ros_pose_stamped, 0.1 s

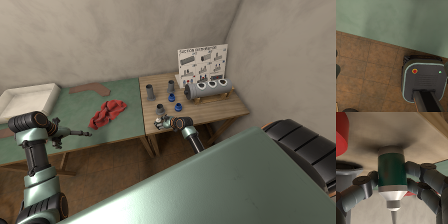R 484 -124 38, 63 41 -65, -53 84 2, 26, tips 0 -22 145, 12 22 146, -12 20 146. L 520 351 119, 9 0 -100, 0 -100 0, 126, tips 0 75 145, 12 -74 147, -12 -74 147. Base. Head -24 56. Camera 118 -28 714, 51 -23 -83, -41 -91 0
right_pose: {position: {x: 0.4844, y: -0.1238, z: 0.0379}, orientation: {x: -0.250, y: 0.874, z: 0.123, w: 0.398}}
right_gripper: {position: 0.0260}
right_thumb: {thumb_x: 0.0000, thumb_y: -0.0222, thumb_z: 0.1450}
right_index: {index_x: 0.0115, index_y: 0.0217, index_z: 0.1458}
right_middle: {middle_x: -0.0115, middle_y: 0.0203, middle_z: 0.1457}
left_pose: {position: {x: 0.5201, y: 0.3511, z: 0.1195}, orientation: {x: 0.999, y: 0.000, z: 0.043, w: 0.000}}
left_gripper: {position: 0.1261}
left_thumb: {thumb_x: 0.0000, thumb_y: 0.0751, thumb_z: 0.1454}
left_index: {index_x: 0.0115, index_y: -0.0741, index_z: 0.1465}
left_middle: {middle_x: -0.0115, middle_y: -0.0741, middle_z: 0.1465}
base: {forward: 0.0000, left: 0.0000, turn_left: 0.000}
head: {pan: -0.420, tilt: 0.981}

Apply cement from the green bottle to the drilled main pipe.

right_pose: {position: {x: 0.4844, y: -0.1238, z: 0.0378}, orientation: {x: -0.250, y: 0.874, z: 0.123, w: 0.398}}
right_gripper: {position: 0.0322}
right_thumb: {thumb_x: 0.0000, thumb_y: -0.0253, thumb_z: 0.1454}
right_index: {index_x: 0.0115, index_y: 0.0255, index_z: 0.1459}
right_middle: {middle_x: -0.0115, middle_y: 0.0242, middle_z: 0.1459}
base: {forward: 0.0001, left: 0.0000, turn_left: 0.000}
